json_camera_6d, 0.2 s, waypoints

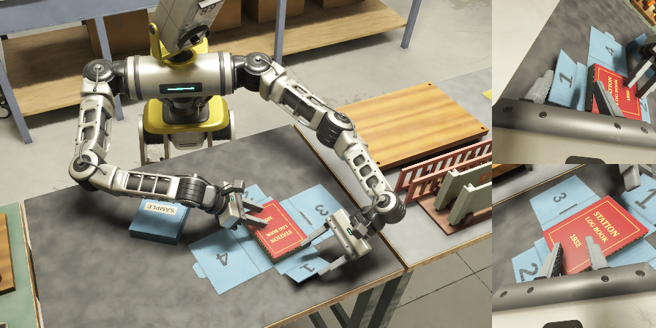R 35 133 1229, 78 32 53, 18 69 -70, 40. L 163 220 1136, -78 58 23, -49 -79 37, 69. Base. Camera 1804, 2 -71 -70
{"right": {"position": [0.035, 0.133, 1.229], "rotation": [0.593, -0.644, -0.483, 0.184, 0.693, -0.697], "gripper": 0.040}, "left": {"position": [0.163, 0.220, 1.136], "rotation": [-0.394, -0.173, -0.902, -0.487, -0.794, 0.365], "gripper": 0.069}, "base": [0.000, 0.000, 0.000]}

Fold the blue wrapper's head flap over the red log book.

{"right": {"position": [0.034, 0.144, 1.239], "rotation": [0.620, -0.630, -0.468, 0.183, 0.696, -0.694], "gripper": 0.040}, "left": {"position": [0.156, 0.206, 1.133], "rotation": [-0.361, -0.102, -0.927, -0.459, -0.845, 0.272], "gripper": 0.068}, "base": [0.000, 0.000, 0.000]}
